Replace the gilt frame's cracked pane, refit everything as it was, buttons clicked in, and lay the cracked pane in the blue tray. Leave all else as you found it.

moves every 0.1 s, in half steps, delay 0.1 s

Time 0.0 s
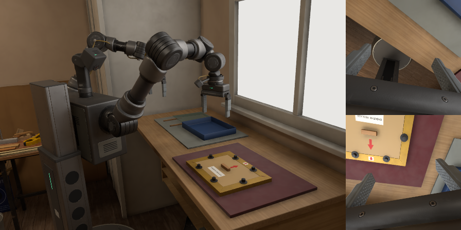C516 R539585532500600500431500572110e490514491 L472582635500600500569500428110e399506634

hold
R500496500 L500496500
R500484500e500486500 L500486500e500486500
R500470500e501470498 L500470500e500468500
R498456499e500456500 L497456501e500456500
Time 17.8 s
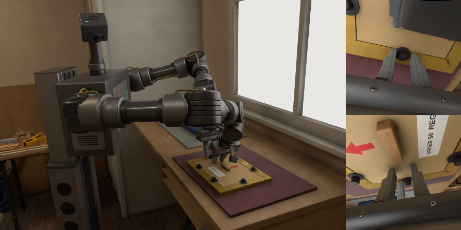C516 R538632517480583551407501462027e517551434 L533631529500600500407500462026e526537585

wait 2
L506502502
L508502503
L509502503
hold
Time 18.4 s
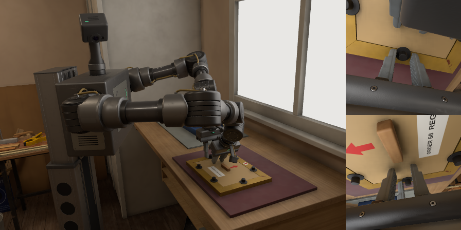C516 R538632517479583551407500462027e517551434 L533631530500600500407500462026e526537585

hold
L504502501
hold
L504502501500500500474
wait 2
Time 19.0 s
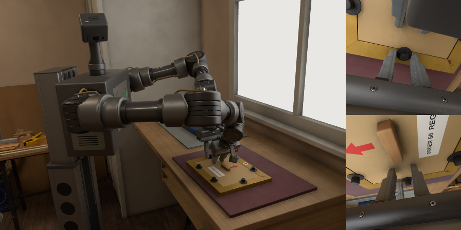C516 R538632517479583551407500462027e517551434 L533631530500600500407501462019e526537585

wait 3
L506500502
L506492502
L506484502
L506470502
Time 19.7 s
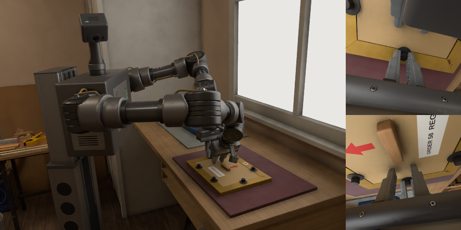C516 R538632517479583551407500462027e517551434 L533631530500600500407500462012e526537585

L506460502
L504466499
L514474503496500501500
L531482509487500495500e496486539
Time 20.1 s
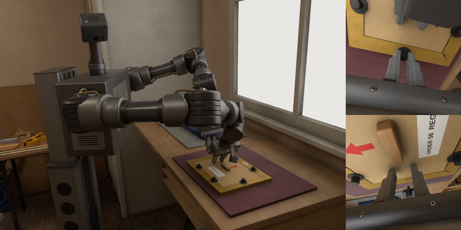C516 R538632517479583551407500462027e517551434 L533624530501600500407501462012e525532586

L551492517477500492500
L571504522470500489500
L583512524464500487500
L588516526462500486500
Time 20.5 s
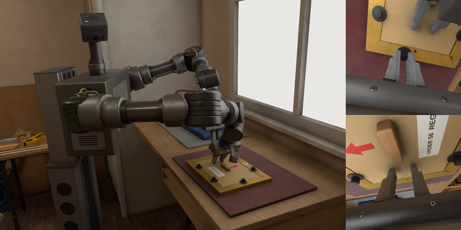C516 R538632517479583551407500462027e517551434 L540621532505599489407500462012e525532598

L588514526462500486500
L588514526462500486500e484546584
L580516525465500485500e483546570
L567524520471500487500e486554557
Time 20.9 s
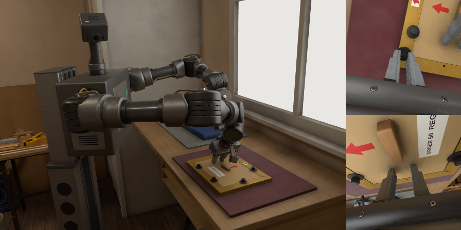C516 R538632517479583551407500462027e517551434 L560624538515591461407500462012e523542617

L550534516479500492500
L529536508489500496500
L510534502
L504528499
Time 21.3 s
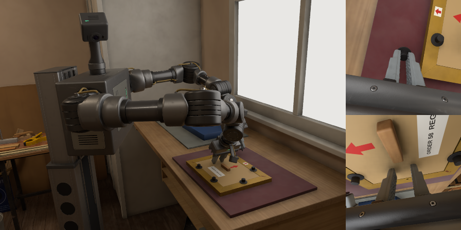C516 R538632517479583551407500462027e517551434 L570630541521583448407500463012e521552625

L504522499
hold
hold
L502504501
